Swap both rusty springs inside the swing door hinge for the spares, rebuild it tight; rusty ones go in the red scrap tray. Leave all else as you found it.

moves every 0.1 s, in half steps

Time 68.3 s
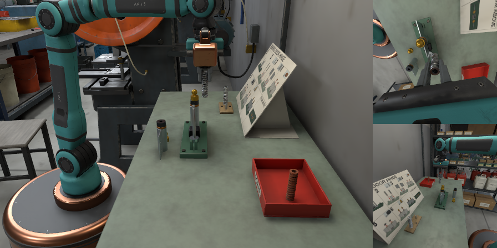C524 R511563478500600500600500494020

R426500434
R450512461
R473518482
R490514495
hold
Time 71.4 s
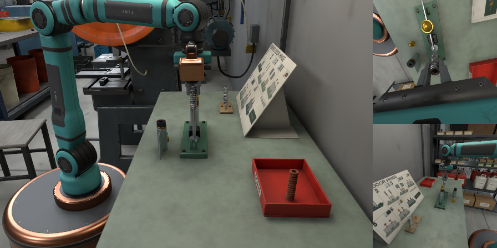C524 R503572472500600500600500494020

hold
hold
R498522500
R498550500
R498588500
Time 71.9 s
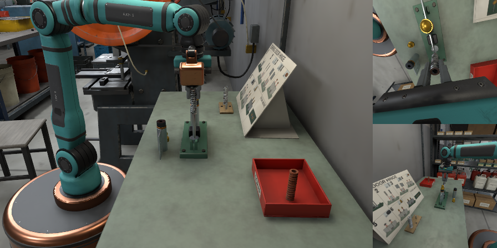C524 R503577472500600500600500494020

R498608502
R498606502
R498590502
R498562502
R498540502
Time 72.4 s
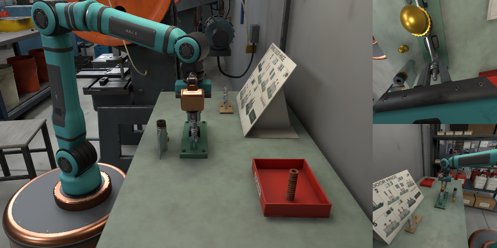C524 R503595472500600500600500494020

R498520502
hold
hold
hold
R498498500500500500535
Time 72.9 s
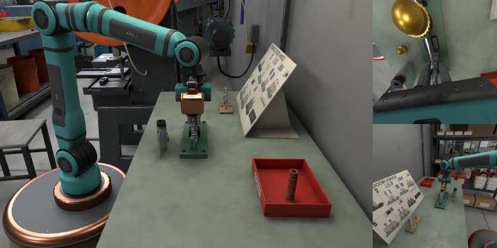C524 R503597472500600500600500494020

hold
hold
hold
R498492502
R498472502
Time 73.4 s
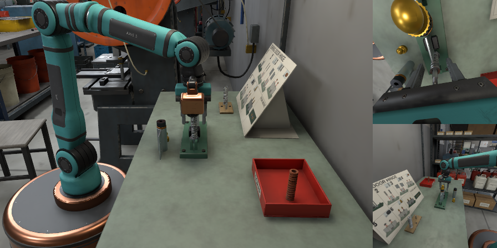C524 R503597472500600500600500494055

R498446502
R498412502
R494392502
R478394499
R456412495
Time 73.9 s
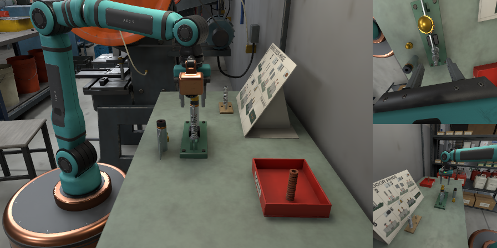C524 R502580472500600500600500494055

R423444488
R395472482
R379506481
R381532481
R409550487
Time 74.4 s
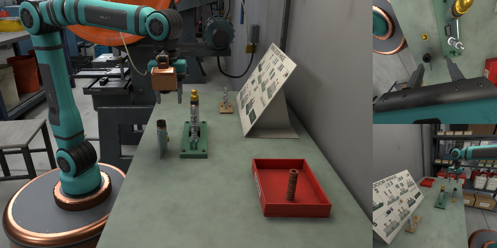C524 R482579468501600500600499494055

R441558491
R472550496
R486536499
R494520500
hold
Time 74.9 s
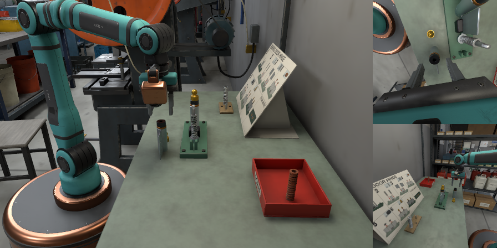C524 R477587467500600500600500494055

hold
hold
hold
R498526502500500500495
R496556502
R496582502
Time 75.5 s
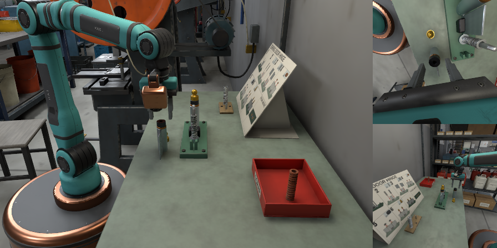C524 R477592467500600500600500494050

R496588502500502500500
R498572502
R498550502
R498526502
hold
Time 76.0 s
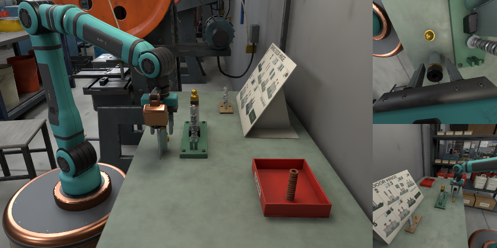C524 R477604468500600500600500493050

hold
hold
R498498500500500500460
R498496500500500500460
R498496500500500500460
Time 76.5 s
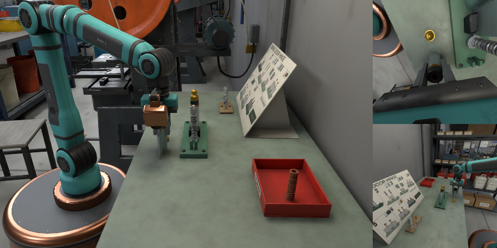C524 R477604468500600500600500493032

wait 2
R498486500
R498474502
R498462502
R498458502
R498464502
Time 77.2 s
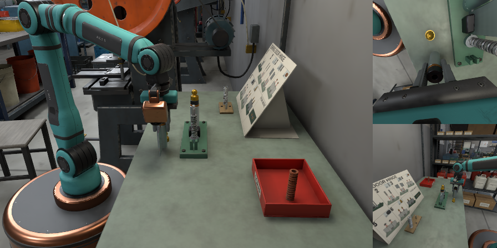C524 R476601468500600500600500493032

R500476500
hold
hold
hold
R500470502
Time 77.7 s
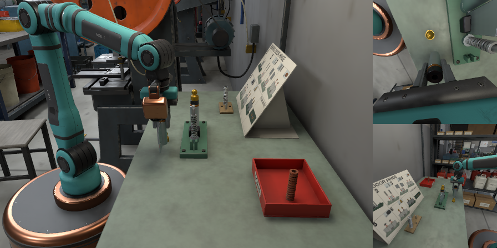C524 R477598467500600500600500493032

R502442504
R514406505
R528384506
R545376509
R559376512500498500500
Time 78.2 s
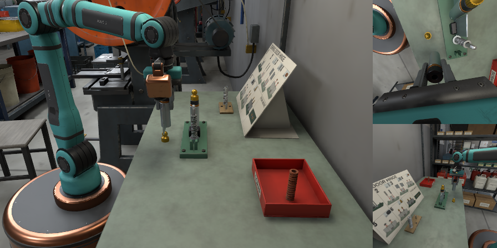C524 R482580468500600500600500493032

R571380515
R581388517
R589404516
R589424517
R575462514
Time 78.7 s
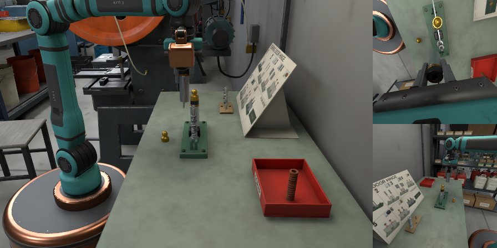C524 R496562471500600500600500494032

R553496511
R526518506
R510520505
R500512504
R498504502
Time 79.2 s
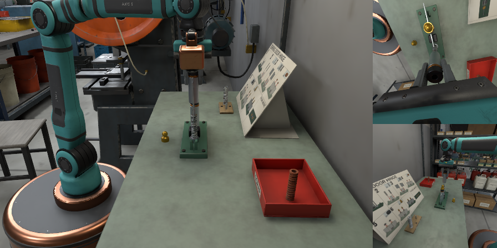C524 R503564472500600500600500494032

hold
hold
hold
R498520502
R498544502
R498574502
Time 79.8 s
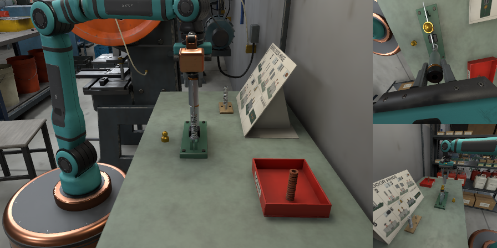C524 R503567472500600500600500494032

R498586502
R498586502
R498576502
R498556502
R498536502
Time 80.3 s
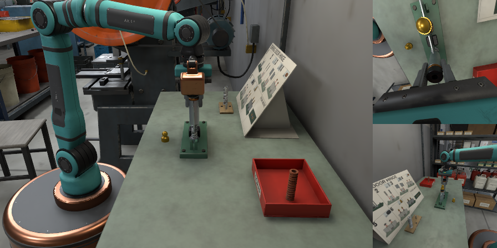C524 R504584472500600500600500494032

R498518502
hold
hold
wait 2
R496498500
R496502500
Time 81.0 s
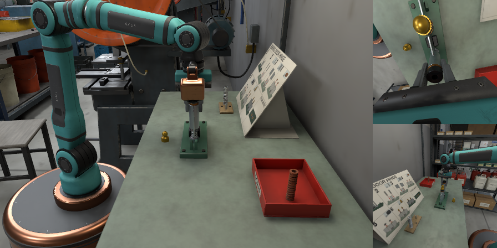C524 R503587472500600500600500494032

R498506500
R498508502
R498510502
R498510502
R498510502
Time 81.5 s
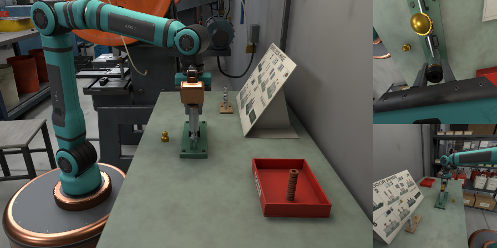C524 R503589472500600500600500494032

R498508502
R498510502498500500500
R498510502
R498510500
R498510500
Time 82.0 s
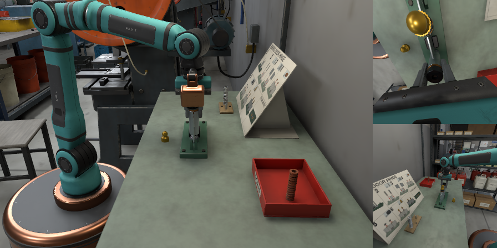C524 R503592472500600500600500494032

R498510500
R498510502
R498510502
R498510502
R498508502
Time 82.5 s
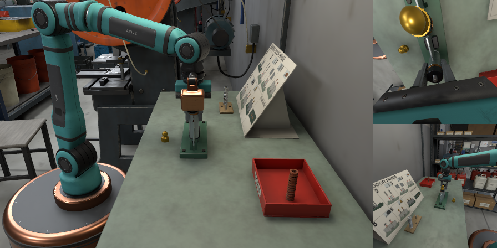C524 R503595472500600500600500494032

hold
hold
hold
R498498502500500500523
hold
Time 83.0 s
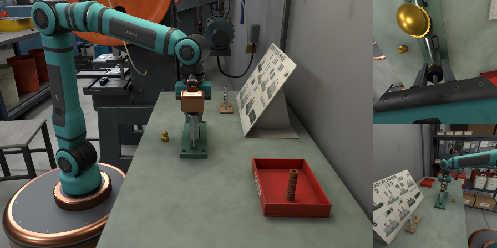C524 R503596472500600500600500494042

hold
hold
R498484500
R498460500
R496424502
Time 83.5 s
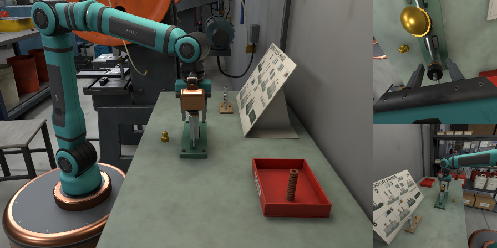C524 R503593472500600500600500494055

R494392504
R481384509
R459396518
R432434530
R406482542
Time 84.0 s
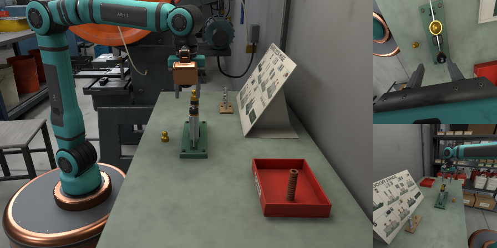C524 R497575475500600500600500494055

R397530546
R401568546
R416596539
R438616530
R457618519
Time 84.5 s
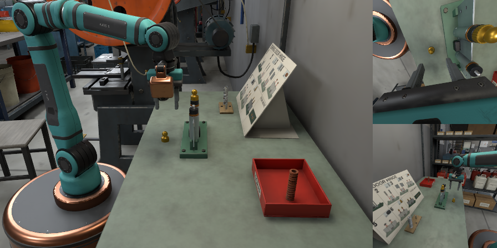C524 R480590483500600500600500494055

R475604512
R486580507
R492554502
R496532502
hold
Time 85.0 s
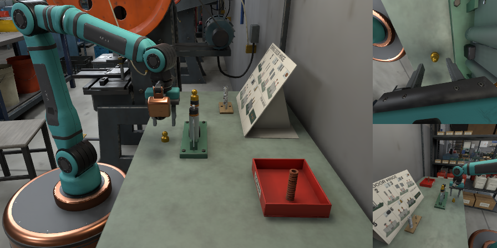C524 R478604484500600500600500494055

hold
hold
R498498500
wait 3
R498522500500500500491
R498546500
R498566500
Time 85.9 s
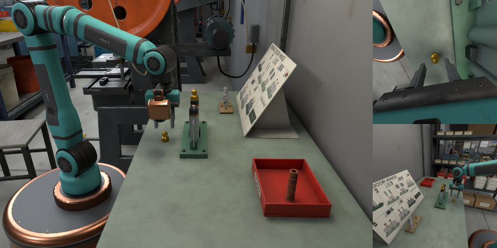C524 R478607483500600500600500494046

R498568500
R498554500500500498500
R498538500
R498520500
hold
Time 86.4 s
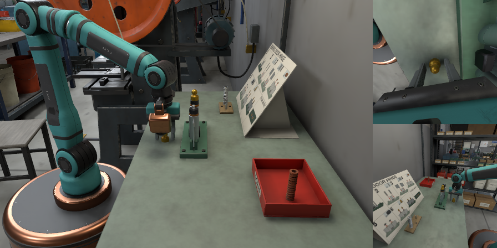C524 R478618483500600500600500494046

hold
hold
R498498502500500500460
R498498502500500500460
R498498502500500500460
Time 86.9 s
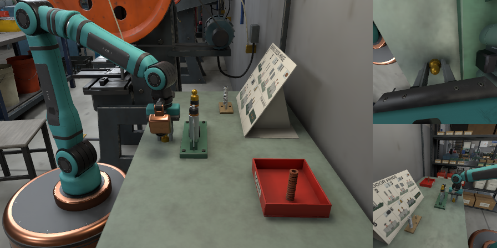C524 R478618483500600500600500494027

R498498500500500500490
R498492500500500500490
R498480500500500500490
R498468500
R498460502
R498464502
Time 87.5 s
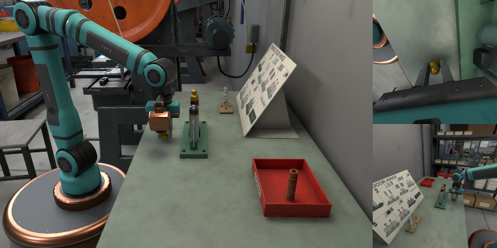C524 R478615483500600500600500494027

hold
hold
R498494500
hold
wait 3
R498486502
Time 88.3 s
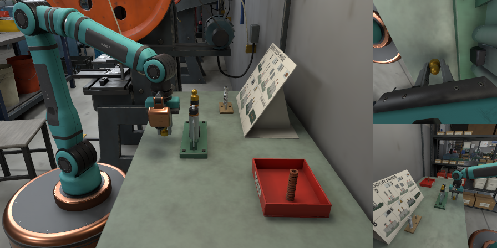C524 R478612483500600500600500494027

R500474500
R500454500
R504438500
R508426498
R512420495
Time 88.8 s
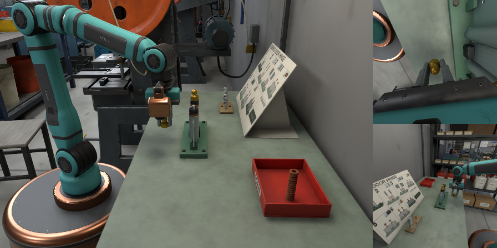C524 R478602483500600500600500494027

R519418491
R525420488500498500500
R531422486500490500500
R537426484500476500500
R543430482500444500500
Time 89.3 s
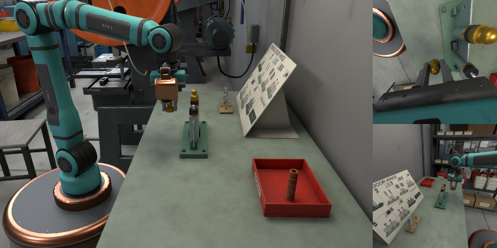C524 R484587480500600500600500501027

R550436479500410500500
R555442475500380500500
R560446472500366500500
R562456472500360500500
R560464473500358500500
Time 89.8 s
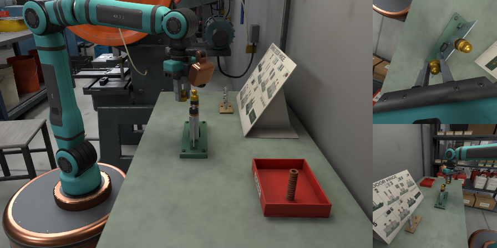C524 R496577475500600500567500574027

R554480476500358500500
R544492482500366500500
R528504489499394498500
R515512494499426498500
R504514498500460498500
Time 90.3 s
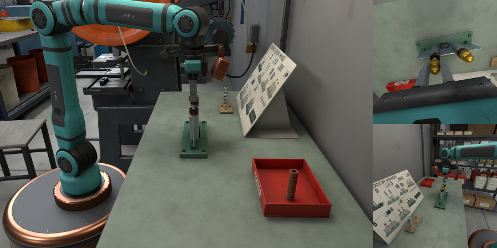C524 R503577472500600500498500600027

R500512500
hold
hold
R498498502500500500500
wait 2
R498498502
R498502502
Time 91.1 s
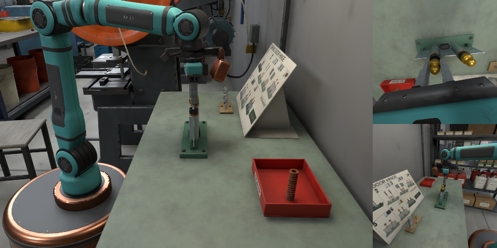C524 R503578472500600500493500600027

R498506502
R498508502
R498510502
R498510502
R498510502
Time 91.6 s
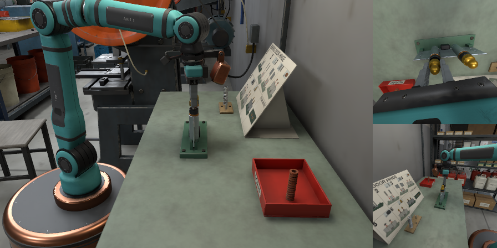C524 R503581472500600500493500600027

R498510502
R498508502
hold
R498500502
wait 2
R498498502500516500500
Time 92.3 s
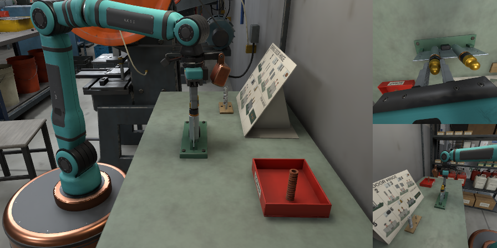C524 R503582472500600500493500600027

R498496502500536500500
R498496502500574500500
R498496502500608500500
R498496502500632500500
R499496502500644500500
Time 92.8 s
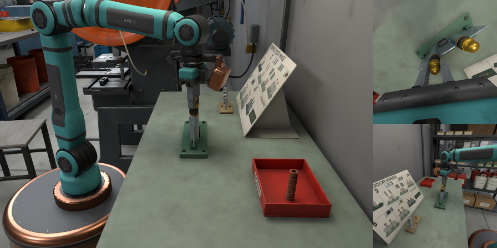C524 R503582472500600500550500586027

R498496501500648500500
R498496501500650500500
R499496501500650500500
R499496502500650500500
R497496501500650500500
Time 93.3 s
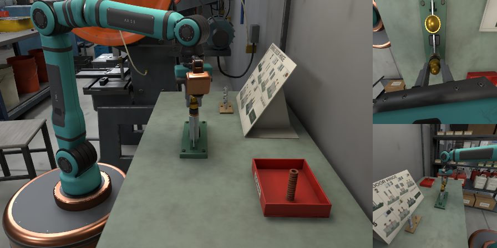C524 R503582472500600500600500502027

R498496502500650500500
R498496502500650500500
R499496502500650500500
R498496501500650500500
R498496501500650500500
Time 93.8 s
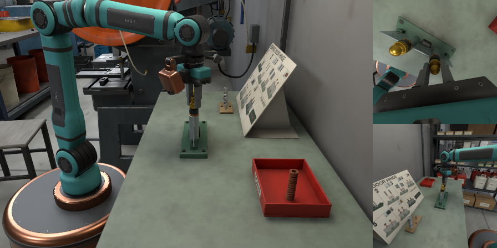C524 R504582472500600500554500416027

R499496502500650500500
R497496501500642500500
R498496501500604500500
R498496502500560498500
hold
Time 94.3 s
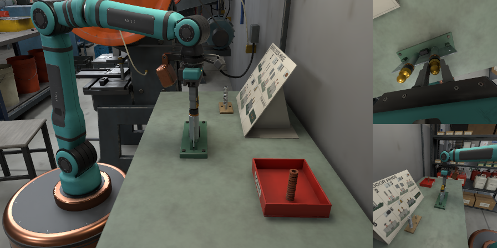C524 R504582472500600500482500402027

hold
hold
R498496502500500500500
hold
R498496502500500500510
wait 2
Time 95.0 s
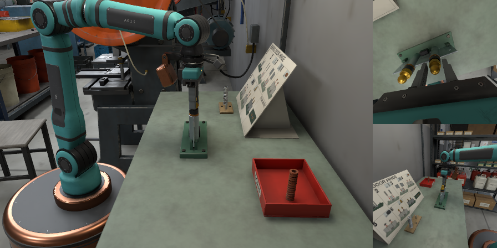C524 R504582472500600500480500402037

hold
R498498500500476500500
R498498500500432500500
R498498500500388500500
R498498502500362500500
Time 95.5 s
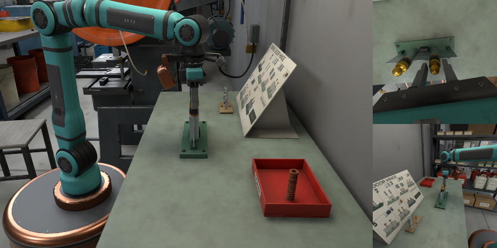C524 R504582472500600500517500401037

R498498502498352500500
R498498501498350499500
R496498503498348499500
R497498503500348500500
R497496503500348500500
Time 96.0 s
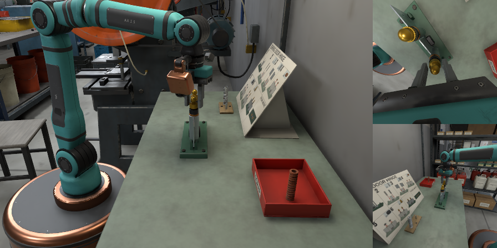C524 R503582472500600500593500463037

R498496501500348500500
R498496501500348500500
R498498500500350500500
R498498502500350500500
R497498501501350498500
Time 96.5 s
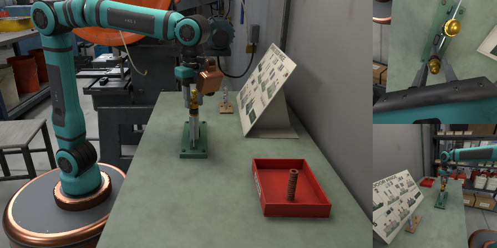C524 R503582472499600500579501561037

R499498502501348498500
R499498501500348500500
R498498501499348498500
R496498502500348500500
R496496503500348500500
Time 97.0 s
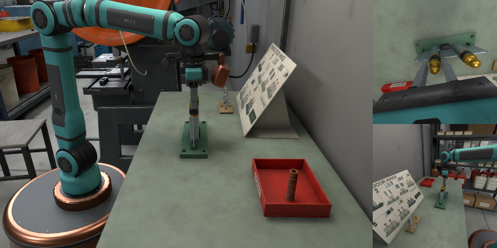C524 R503582472500600500488500599037

R498496502500348500500
R500496502500348500500
R497498501500350500500
R497498500500350500500
R498498501500350500500
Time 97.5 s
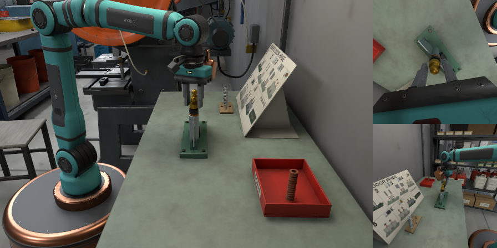C524 R503582472500600500408500540037

R498498501500348500500
R498498501500348500500
R498498502500348500500
R498496502500348500500
R499496502500374500500
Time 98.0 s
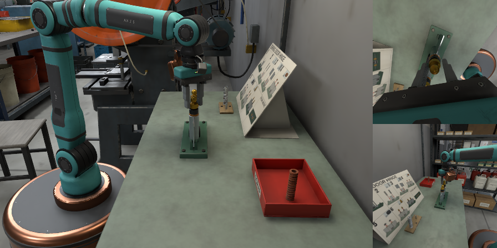C524 R503582472500600500419500442037

R499496502499418502500
R499498502499460502500
hold
R498498501500496500464
hold
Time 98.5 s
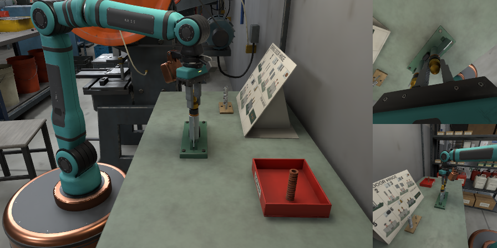C524 R503582472500600500437500422027

hold
hold
R498498501500526500500
R498498501500570500500
R498498501500612500500
R499498501500638500500
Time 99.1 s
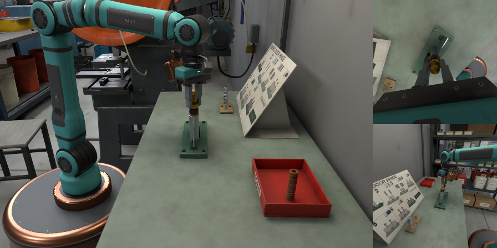C524 R503582472500600500418500443026

R499498502500646500500
R497498501501650498500
R498498502500652498500
R498498502500652498500
R498498500500652500500
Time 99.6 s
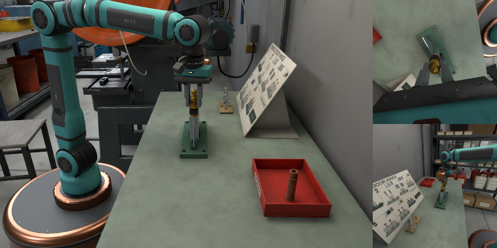C524 R503582472500600500408500540026

R498498501500652500500
R498498501500652500500
R499498501499652499500
R497498501498650499500
R497498501500650500500
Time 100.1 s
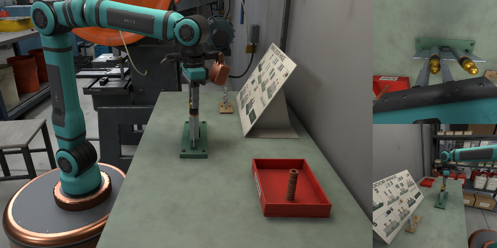C524 R503582472500600500487500599026

R498498502500652500500
R498498502500652500500
R498498501500652500500
R498498501500652500500
R498498501500652500500
